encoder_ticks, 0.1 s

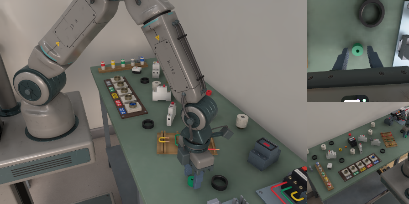R joints 30 38 -14 113 18 31 -56, 413 -305 824, 1 0 -100, 0 -100 0, 42. Torso joints 502. Base. Camera 136 -729 1378, 30 80 -52, 94 -35 0
2384,2479,1887,3336,2248,2397,1409,42,502,0,0,2048

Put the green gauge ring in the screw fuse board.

2385,2482,1889,3337,2250,2393,1408,42,502,0,0,2048
